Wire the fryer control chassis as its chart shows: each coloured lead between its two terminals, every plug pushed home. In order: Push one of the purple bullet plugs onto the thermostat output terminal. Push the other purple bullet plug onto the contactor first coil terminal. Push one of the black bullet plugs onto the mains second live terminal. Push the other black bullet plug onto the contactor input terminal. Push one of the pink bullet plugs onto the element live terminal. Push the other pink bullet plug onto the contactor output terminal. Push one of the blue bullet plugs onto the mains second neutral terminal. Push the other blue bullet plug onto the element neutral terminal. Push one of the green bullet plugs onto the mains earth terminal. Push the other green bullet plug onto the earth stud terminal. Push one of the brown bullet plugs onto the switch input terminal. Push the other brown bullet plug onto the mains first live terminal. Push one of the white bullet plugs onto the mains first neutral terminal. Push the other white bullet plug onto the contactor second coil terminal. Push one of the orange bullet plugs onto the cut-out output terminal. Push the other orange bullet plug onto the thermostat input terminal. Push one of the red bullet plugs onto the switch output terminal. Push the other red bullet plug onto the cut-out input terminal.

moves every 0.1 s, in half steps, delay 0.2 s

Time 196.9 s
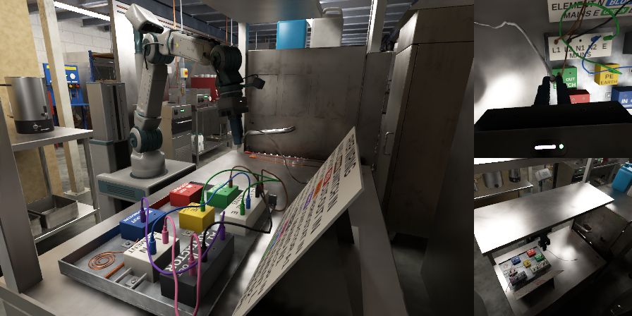C517 R502541426522597489461499408011e430470496

R521546417486500464500
R529572436488500470500
R532586458492502476500
R529584476494500481500
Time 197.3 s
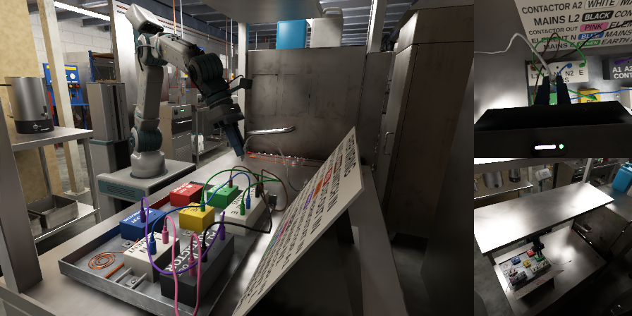C517 R506549407544587480460499408011e429473487

R521572488495500487500
R513554495497500492500
R509538500498500495500
R504520502
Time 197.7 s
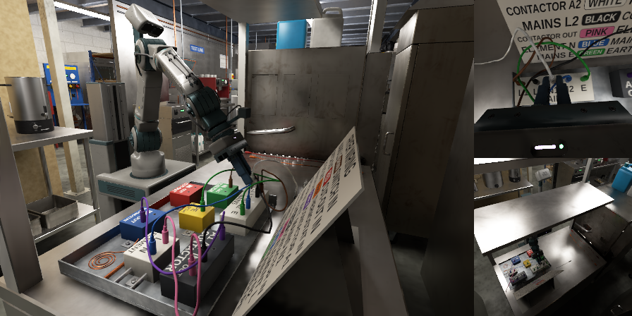C517 R511565404554581477460500408011e430478480

hold
hold
R499514502
R498524504
